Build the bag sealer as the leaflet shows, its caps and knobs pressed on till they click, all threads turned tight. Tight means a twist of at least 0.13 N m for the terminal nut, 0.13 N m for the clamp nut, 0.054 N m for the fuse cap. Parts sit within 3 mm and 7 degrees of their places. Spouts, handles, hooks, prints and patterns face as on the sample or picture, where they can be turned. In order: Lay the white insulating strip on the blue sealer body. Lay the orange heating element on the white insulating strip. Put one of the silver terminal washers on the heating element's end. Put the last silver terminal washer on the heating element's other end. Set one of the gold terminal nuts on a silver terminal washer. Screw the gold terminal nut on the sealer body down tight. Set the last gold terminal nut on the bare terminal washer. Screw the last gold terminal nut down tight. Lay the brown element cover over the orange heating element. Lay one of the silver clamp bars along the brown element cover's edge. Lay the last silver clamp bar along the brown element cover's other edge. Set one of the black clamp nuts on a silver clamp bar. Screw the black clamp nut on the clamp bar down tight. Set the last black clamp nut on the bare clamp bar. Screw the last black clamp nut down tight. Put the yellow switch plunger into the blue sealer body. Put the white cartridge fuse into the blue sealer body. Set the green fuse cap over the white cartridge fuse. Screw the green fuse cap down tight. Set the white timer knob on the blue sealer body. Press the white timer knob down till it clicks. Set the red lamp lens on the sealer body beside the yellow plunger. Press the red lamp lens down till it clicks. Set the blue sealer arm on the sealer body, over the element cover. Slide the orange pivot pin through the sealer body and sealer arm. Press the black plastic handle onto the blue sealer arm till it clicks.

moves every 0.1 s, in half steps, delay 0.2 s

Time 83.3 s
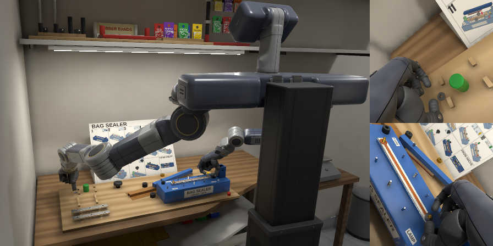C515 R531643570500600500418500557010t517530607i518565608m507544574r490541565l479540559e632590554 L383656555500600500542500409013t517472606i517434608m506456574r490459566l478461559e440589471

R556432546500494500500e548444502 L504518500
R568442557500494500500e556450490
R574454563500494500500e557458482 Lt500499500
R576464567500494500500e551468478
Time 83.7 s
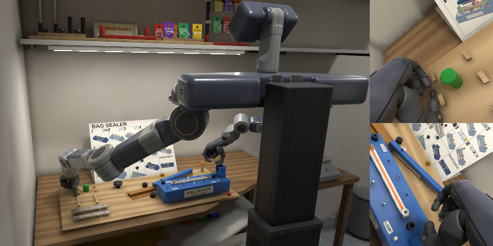C515 R539629577500600500416500555010t517530607i518565608m507544574r490540566l478539560e640579556 L384662555500600500542500409012t517472606i518434607m506456574r490459566l478461559e442591473

R576472567500494500500e545478476 L504502498
R574480563500494500500e535488477 Li500501500
R566486557500494500500e523494483
R556492548e514498489 Li500501501
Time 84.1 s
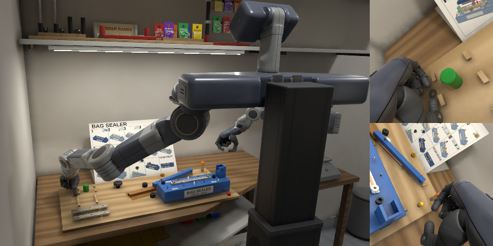C515 R555620591500600500414500551010t517530607i518565608m507544574r490540566l478539560e651572551 L384662555500600500542500409012t518472606i517434607m506456574r490459566l478461559e442591473

R543498536500496500500e508500492
R531502523
R518504513
hold
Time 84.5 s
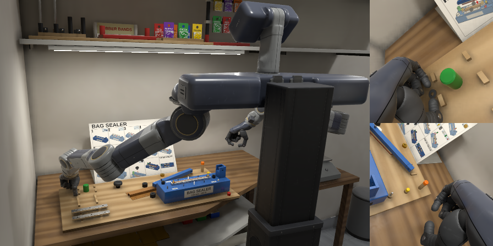C515 R568619602500600500412500548010t517530607i518565608m507544574r490540566l478539560e655571548 L384662555500600500542500409011t518471606i517434607m506456574r490459566l478461559e442591473

hold
hold
hold
hold
hold
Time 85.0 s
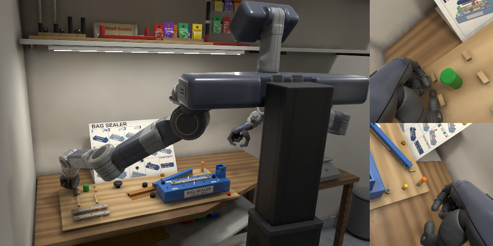C515 R570619604500600500412500547010t517530607i518565608m507544574r490540566l478539560e656572547 L384662555500600500542500409011t518471606i517435608m506456574r490459566l478461559e442591473

Li500500501
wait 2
Lt500495500i500505500
hold
Li501505500
Li501505500
Li501505500
Lt500499500i500505500
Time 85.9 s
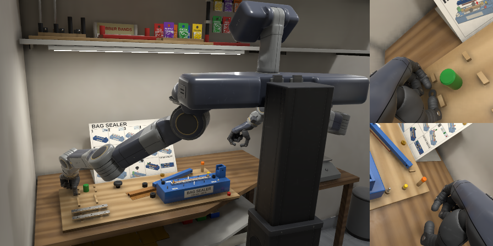C515 R570619604500600500412500547010t517530607i518565608m507544574r490540566l478539560e656572547 L384662555500600500542500409005t518467606i518437608m506456574r490459566l478461559e442591473

Lt500498500i500505500
Lt500501500i500501500
Lt501499499i501503499m500500499r500500499l501500499
Lt501497498i501504497m500500497r500500497l501500497
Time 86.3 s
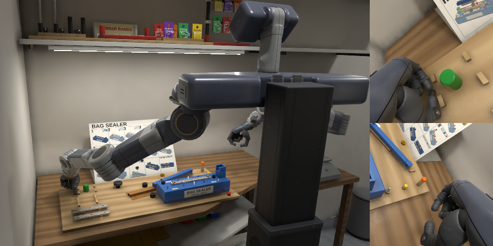C515 R570619604500600500412500547010t517530607i518565608m507544574r490540566l478539560e656572547 L384662555500600500542500409003t517466606i518441608m506456574r490459566l478461559e442591474

L502502496i500503498
L502498496i500504498m500500497r500500497
L504486496t500496498i501505498m500500497r500500497l500500498
L510466498500498500500m500500497l501499498
L528448497500496500500m500500497r500500497l501499498
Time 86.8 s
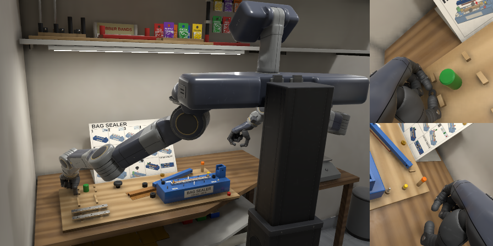C515 R570619604500600500412500547010t517530607i518565608m507544574r490540566l478539560e656572547 L384662555500600500542500409003t518466606i518441607m506456571r490459563l479461557e442591473

L558442494500494500500m501500497r500500497l500499498
L582446495500494500500e496496440
L594454496500494500500m500500497r500499497l500500498e502500450
L598462496500494500500e507506460
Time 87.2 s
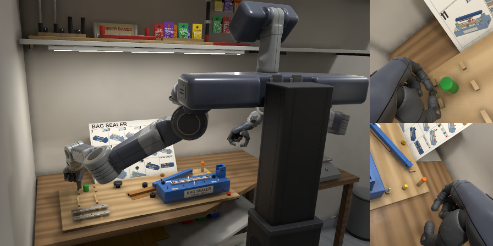C515 R569619604500600500412500547010t517530607i518565608m507544574r490540566l478539560e656572547 L391653555500600500545500410003t518466606i519441608m506456567r490459560l479460554e441590464

L600468496500492498500m500499498l500499498e511512470
L600474496500492498500e513516480
L600476496500494498500m500499499r499499499
L602478496500494498500
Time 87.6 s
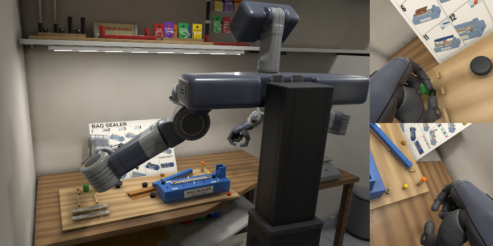C515 R570619604500600500412500547010t517530607i518565608m507544574r490540566l478539560e656572547 L412644554499600500549500413003t518466606i519441608m506456564r490459557l479460552e442592454

L604482496498494500500
L604484496498494500500e512520510
L602486496500494498500e511518516
L602488494500494498500e515522523
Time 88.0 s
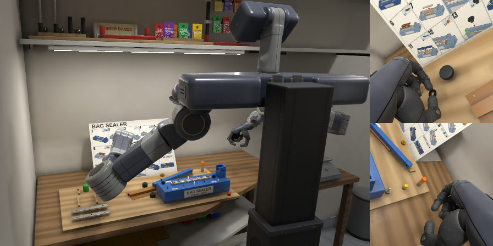C515 R570619604500600500412500547010t517530607i518565608m507544574r490540566l478539560e656572547 L434639553499600500554500416004t518466606i519441608m506455563r490458556l478459551e446597452

L602490494500494500500e517524533
L602492494500494500500e516524541
L602494494498492500500e520526549
L600498496498494500500e524526553
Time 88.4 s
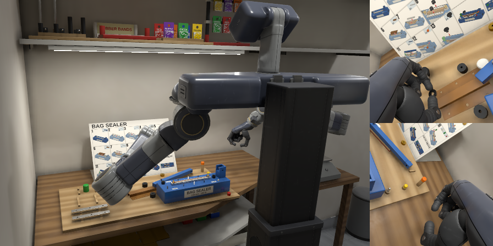C515 R570619604500600500412500547010t517530607i518565608m507544574r490540566l478539560e656572547 L457637552500600501558501418004t518466606i519441608m506455563r490458556l478459551e450602456

L594502496500494500500e526524551
L582506495500494498500e526522547
L568508495500496498500e525518539
L548512496500498500500
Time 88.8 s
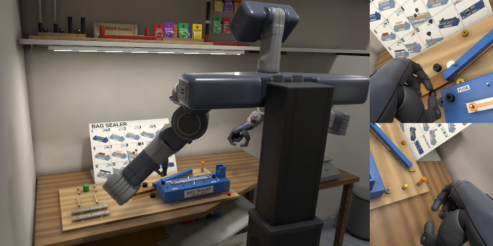C515 R570619604500600500412500547010t517530607i518565608m507544574r490540566l478539560e656572547 L479636551500600500562501422004t518466606i519441608m506455563r490458556l478459551e455608467

L530516497498498500500
L516514497
hold
hold
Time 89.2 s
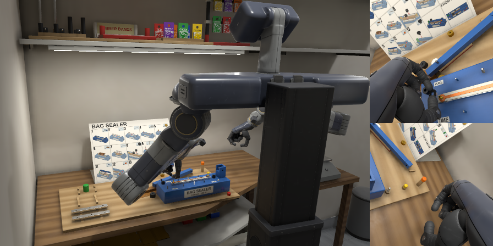C515 R570619604500600500412500547010t517530607i518565608m507544574r490540566l478539560e656572547 L491639551500600500564500423004t518466606i519441608m506455563r490458556l478459551e460611473

hold
L498504498
L498510498
hold
hold
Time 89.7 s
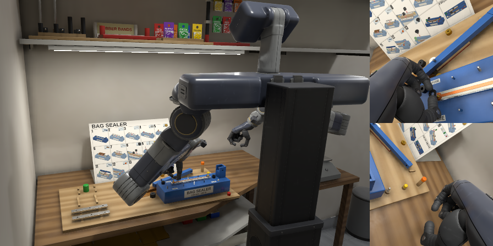C515 R570619604500600500412500547010t517530607i518565608m507544574r490540566l478539560e656572547 L492640551500600499564500424004t518466606i519441608m506455563r490458556l478459551e460612473

hold
L500500496
L500502496
L500506498
L500508498
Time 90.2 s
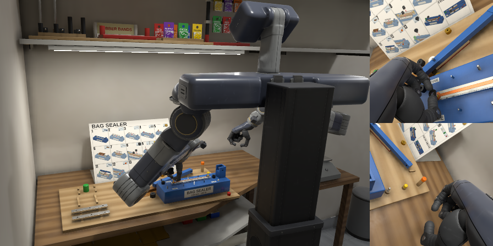C515 R570619604500600500412500547010t517530607i518565608m507544574r490540566l478539560e656572547 L491641551500600499564499424004t518466606i519441608m506455563r490458556l478459551e460612472

L500506498
L500502498502500500500
hold
hold
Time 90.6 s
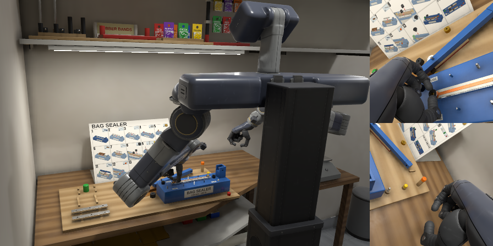C515 R570619604500600500412500547010t517530607i518565608m507544574r490540566l478539560e656572547 L492643551500600499564499424004t518466606i519441608m506455563r490458556l478459551e460612471

L500504498
L500508498
hold
hold
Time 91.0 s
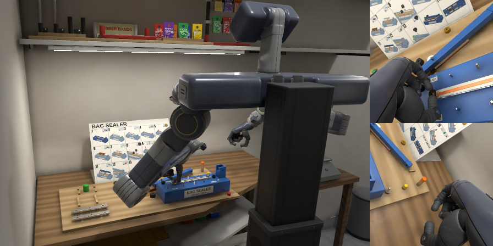C515 R570619604500600500412500547010t517530607i518565608m507544574r490540566l478539560e656572547 L492643551500600500564500424004t518466606i519441608m506455563r490458556l478459551e460612471

hold
Lt500498499i500502499
Lt500499500i500501500
Lt500502500i500498500
Lt500503501i500497500
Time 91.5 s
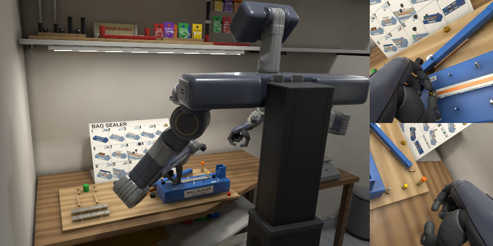C515 R570619604500600500412500547010t517530607i518565608m507544574r490540566l478539560e656572547 L492644551500600500564500424004t518466606i519441608m506455563r490458556l478459551e461612470

Lt500504500i500495500m500500501
Li499496500m500501505r500502503l501502503
Lm500502507r500502506l500502505
Lm500502508r500501505l500501504
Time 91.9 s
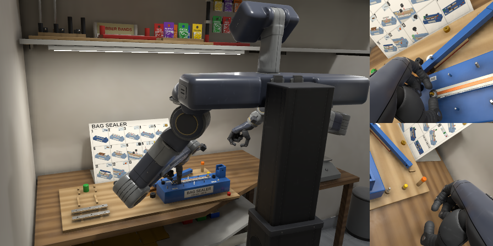C515 R570619604500600500412500547010t517530607i518565608m507544574r490540566l478539560e656572547 L492644551500600500564500424009t518470606i519437608m506455564r490458556l478459551e461612470

Lm500500506r500500503l500500502
Lr500500502l501500502
Lm500499502r500500502
Lr500500502
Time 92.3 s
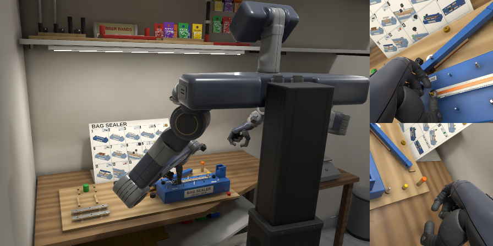C515 R570619604500600500412500547010t517530607i518565608m507544574r490540566l478539560e656572547 L492644551500600500564500424009t518470606i518436608m506457572r490460562l478460556e461612470

Lm500500501r500500502l500500502
Lr500500502
Lr500500502l500500502
L500490498500504500500t500503500i500498500
L500476498500512502500
L498466498500522502500
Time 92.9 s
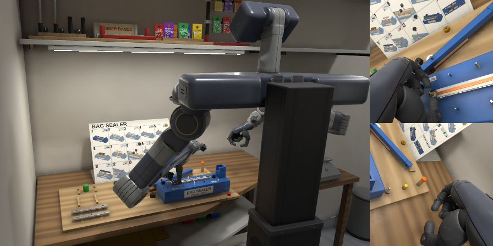C515 R570619604500600500412500547010t517530607i518565608m507544574r490540566l478539560e656572547 L492644551500600500564500423010t518470606i518435608m506456574r490460566l478461559e461612470

L496466500498530502500t499501500
L496468504498534502500e464468501
L494468506500536502500
L492470510500536502500
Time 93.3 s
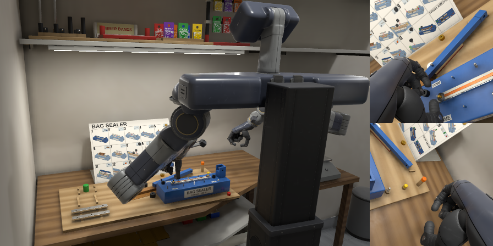C515 R570619604500600500412500547010t517530607i518565608m507544574r490540566l478539560e656572547 L491637551498600499549500413014t517473606i518434608m506456574r490460566l478461560e456609470

L487474514498534502500
L485480515498534502500
L483484519500536502500
L481490521502536502500e472464495
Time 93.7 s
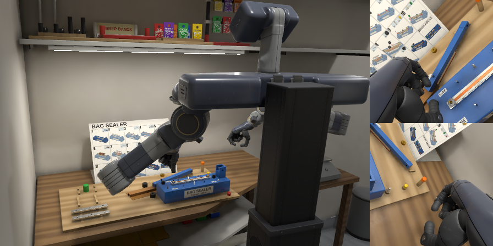C515 R570619604500600500412500547010t517530607i518565608m507544574r490540566l478539560e656572547 L489631554496600499523500403014t517473606i518434608m506456574r490460566l478461560e449602470

L481498521502534502500
L481504521500534502500
L481510521500536502500
L483514519502536502500
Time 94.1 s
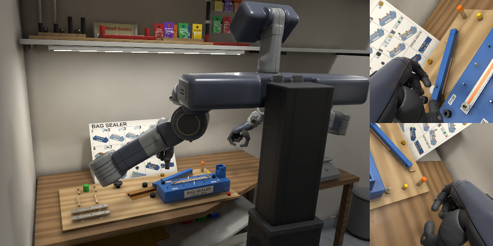C515 R570619604500600500412500547010t517530607i518565608m507544574r490540566l478539560e656572547 L485630559494600500496500400014t517473606i518434608m506456574r490460566l478461560e443594469

L485518515502534502500
L485522513502534502500
L488526512502536502500
L492528508502536504500e494484510
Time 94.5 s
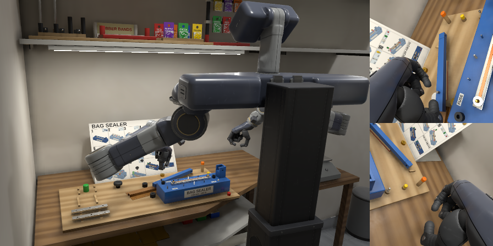C515 R570619604500600500412500547010t517530607i518565608m507544574r490540566l478539560e656572547 L481633564493600502469500405014t517473606i518434608m506456574r490460566l478461560e440589469

L496530504502536502500e496488510
L498530502502536502500
L500532498502534502500
L500532498504534502500
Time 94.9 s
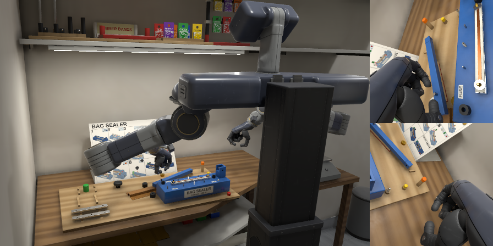C515 R570619604500600500412500547010t517530607i518565608m507544574r490540566l478539560e656572547 L479640566492600505444500417014t517473606i518434608m506456574r490460566l478461560e439586470

L500532498504536502500
L502530496502536502500
L502530496502536502500
L500530496502534502500e507508522
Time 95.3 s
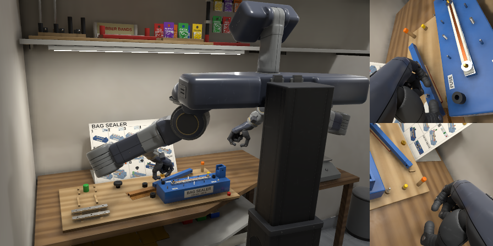C515 R570619604500600500412500547010t517530607i518565608m507544574r490540566l478539560e656572547 L479647566493599509424500435014t517473606i518434608m506456574r490460566l478461560e440589472

L500528498502532502500e507506524
L498520498502524502500e507506518
L500508498502512500500e504502510
Le502500504
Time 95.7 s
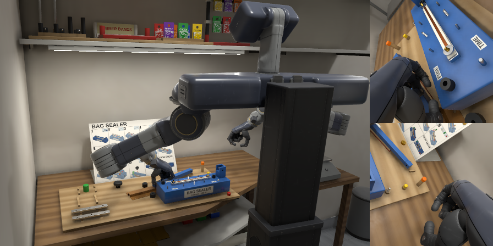C515 R570619604500600500412500547010t517530607i518565608m507544574r490540566l478539560e656572547 L479654566494599512410500456014t517473606i518434608m506456574r490460566l478461560e442591476

hold
hold
L500512496
L502526496
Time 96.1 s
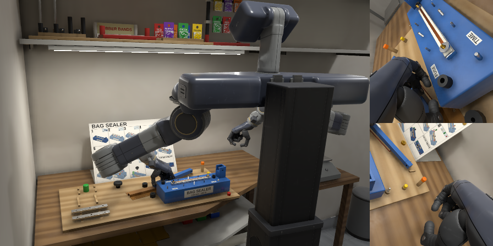C515 R570619604500600500412500547010t517530607i518565608m507544574r490540566l478539560e656572547 L479654566495599513409500458014t517473606i518434608m506456574r490460566l478461560e442591477

L502526496500500502500
L500520498
L500510498
hold
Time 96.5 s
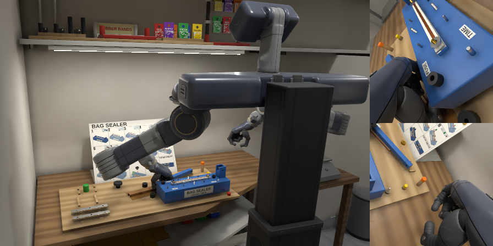C515 R570619604500600500412500547010t517530607i518565608m507544574r490540566l478539560e656572547 L479659566494599513409500458014t517473606i518434608m506456574r490460566l478461560e444593477

hold
hold
L500502500496498504500t500496500i500505500
L500504500494498508500
L500504500496500508500i500505500
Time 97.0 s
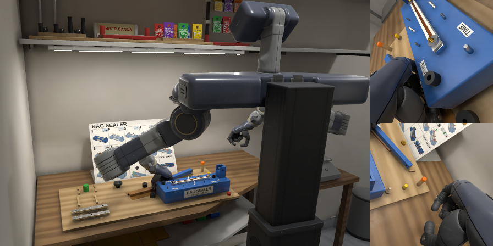C515 R570619604500600500412500547010t517530607i518565608m507544574r490540566l478539560e656572547 L479660566494599513409500458014t517473606i518434608m506456574r490460566l478461560e444594477

Lt501497500i501505500
Li501505500
Lt500498501i500501500
Lt500497500
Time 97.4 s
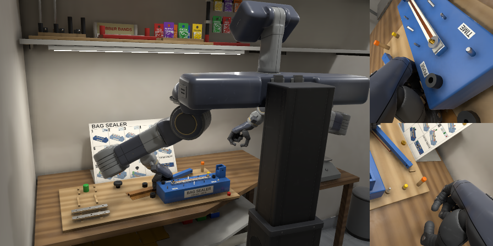C515 R570619604500600500412500547010t517530607i518565608m507544574r490540566l478539560e656572547 L479660566490599511409495458007t517469606i518439608m506456574r490460565l478461560e443592479

L502504500498500498500
L508504502500500496500t500497501
L516504507502500494500t500501500i500502499
L526504511502502492500t501498499i501504498m500500498r500500498l501500498
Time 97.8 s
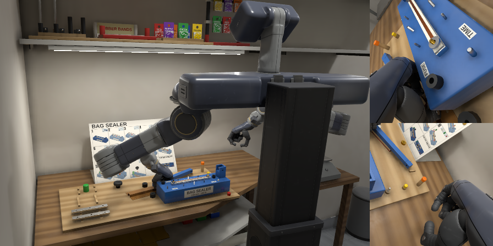C515 R570619604500600500412500547010t517530607i518565608m507544574r490540566l478539560e656572547 L480660566490599511409496458003t517466606i518440608m506456574r490460566l478461560e444592479

L532504513t501498499i501504498m500500497r500500497e507504518
L532504513500500498500t501497500i501503499m500500497l501500497e505500520
R500498498 L528502511t500498500i500502499m500500497r500500497l501500497e505502518
L526500509t500498501i500502500m500500497r500500497e507502516
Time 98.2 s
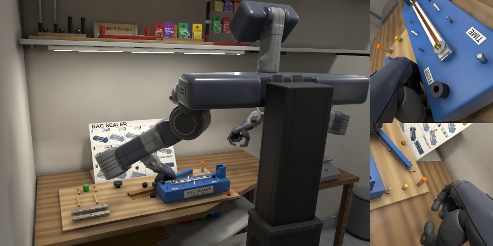C515 R570619604500600500412500547010t517530607i518565608m507544574r490540566l478539560e656572547 L484660568494599513409500459001t517465604i519443607m506456572r490460564l479461558e445594481

L520498507m500500497r500500497l500500498e505500514
L512498504t500498500i500502500m500500497r500500497l500500498e504500510
Li500502500m500500497r500499498l500499498e502500506
L502498500t500497502i500503502m500500507r500500506l500500505
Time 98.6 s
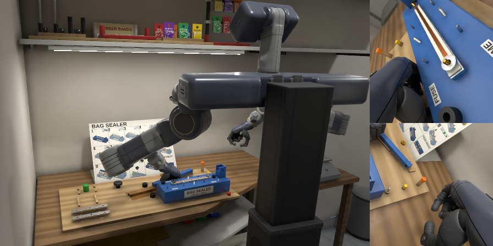C515 R570619604500600500412500547010t517530607i518565608m507544574r490540566l478539560e656572547 L489660571495599512409500459000t518463605i519445606m506456569r490460561l479461555e446594484

Lt500497502
Lt500497501i500502501l500501505
L500494498t500503500i500495500
L500474498
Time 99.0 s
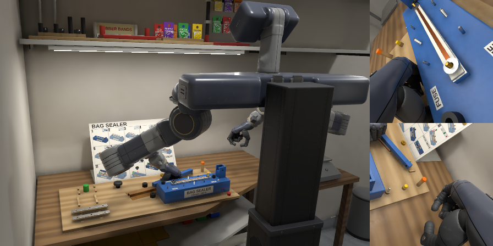C515 R570619604500600500412500547010t517530607i518565608m507544574r490540566l478539560e656572547 L490660571495599513409500459000t518461607i519448608m507457572r490460564l479461558e446594485

L500454500
L496446510500492498500t500501500
L491452522498484498500e489474516
L485472537496474498500e497478526
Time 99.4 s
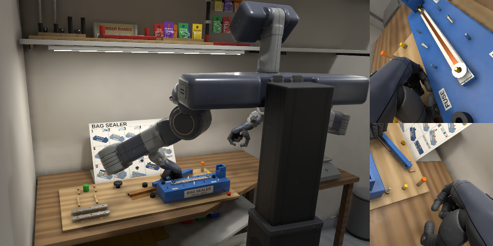C515 R570619604500600500412500547010t517530607i518565608m507544574r490540566l478539560e656572547 L490655572495599513409500459000t518463607i519443608m507456575r490460566l478461559e445592485

L480494549494468498500e507488534
L478506551494466496500e511494534
L478508553496464496500
L478508553496464498500
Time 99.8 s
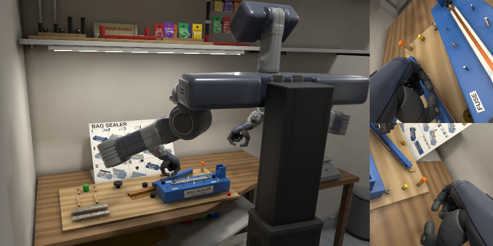C515 R570619604500600500412500547010t517530607i518565608m507544574r490540566l478539560e656572547 L487649580494599509418500443000t518463607i519443608m507456575r490460566l478461559e444587490

L480508551496466498500
L480510551498466496500
L480512551498466496500e521494537
L480514547498466496500e523492539
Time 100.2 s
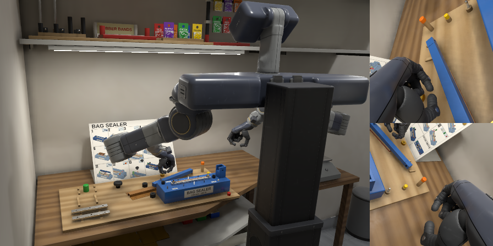C515 R570619604500600500412500547010t517530607i518565608m507544574r490540566l478539560e656572547 L482651592496600503437500423000t518463607i519443608m507456575r490460566l478461559e447586497

L480514543498468496500e525496535
L485514531500476496500e521500529
L491512520500484498500e517502519
L496506508500492500500
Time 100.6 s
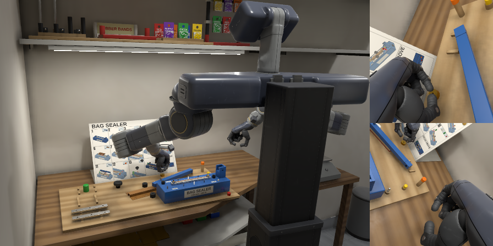C515 R570619604500600500412500547010t517530607i518565608m507544574r490540566l478539560e656571547 L477654603499600500459500409000t518463607i519443608m507456575r490460566l478461559e452585505

hold
hold
hold
L500502498t500508500i499492500
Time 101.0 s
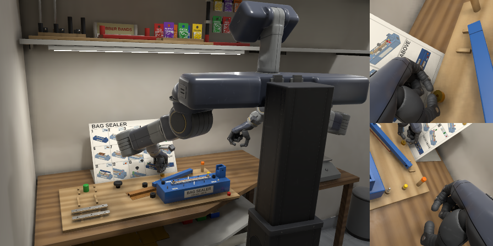C515 R570619604500600500412500547010t517530607i518565608m507544574r490540566l478539560e656572547 L476656606500600500465500406000t518463607i519443608m507456575r490460566l478461559e454586508

L500506498t499513501i498488499
L500506498
L500506496t500506500
L500506496t500502499
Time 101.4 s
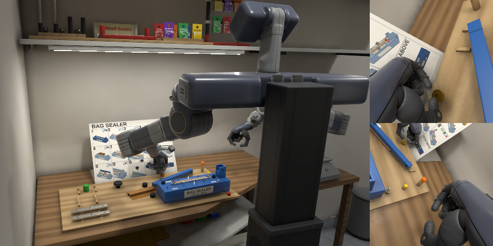C515 R570619604500600500412500547010t517530607i518565608m507544574r490540566l478539560e656572547 L476657606500600500465500406012t517472607i518434608m507456575r490460566l478461559e454586508

L500506496
L502506496
L502508496
L500512498
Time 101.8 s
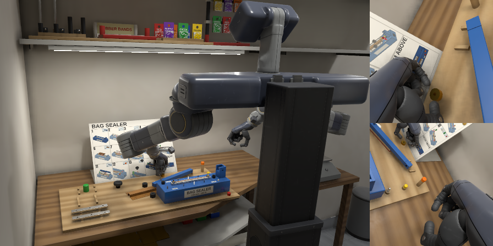C515 R570619604500600500412500547010t517530607i518565608m507544574r490540566l478539560e656572547 L476659606500600500465500406018t517476606i517431607m507456575r490460566l478461559e455587508

L500514498
L500510498
hold
hold
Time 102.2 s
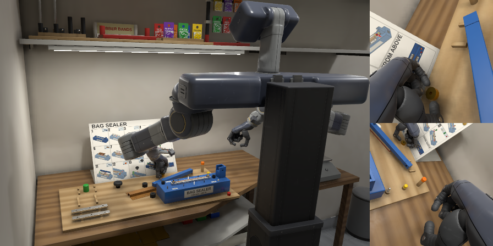C515 R570619604500600500412500547010t517530607i518565608m507544574r490540566l478539560e656572547 L476662606500600500465500406018t517476606i517431607m507456575r490460566l478461559e456588508

hold
Lt500495500i500504501
hold
Li501505500
L500500496i501505500
Lt501498500i501505500
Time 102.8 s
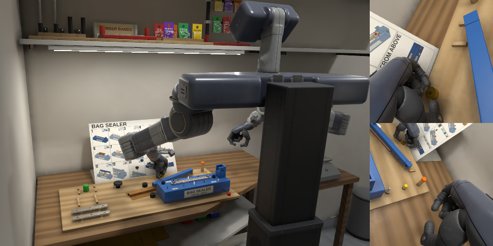C515 R570619604500600500412500547010t517530607i518565608m507544574r490540566l478539560e656572547 L476662606500600500465500406013t517473606i517433608m507456575r490460566l478461559e457589508

Li500505500
Lt501500500i499500500
Lt500500499i500502499m500500499
Lt500497498i501504498m500500497r500500498l501499498
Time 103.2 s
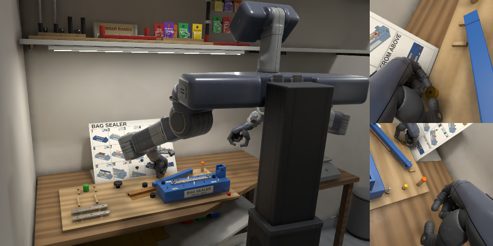C515 R570619604500600500412500547010t517530607i518565608m507544574r490540566l478539560e656572547 L476662606500600500465500406009t518470607i518437608m507456575r490460566l478461559e457589508

Lt500495498i501506498r500500497
Li501505498m500500497l501500497
L500496498t500495498i501506498m500500497r500500497l500500497
L504484494502496500500t500494498m500500497r500500497
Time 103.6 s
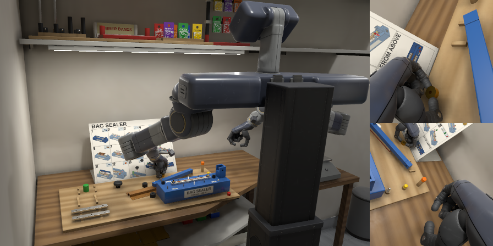C515 R570619604500600500412500547010t517530607i518565608m507544574r490540566l478539560e656572547 L476662606500600500465500406008t518470606i518438607m507456572r490460564l479460558e457589508

L512466488502488500500i501507498m500500497r500500497l500500498
L529458479500478500500t500495498i501507497m500500497r500500497l501499498
L545458466498472500500e477488481
L558464458498468500500m500500497r500499497l500499498e487502481
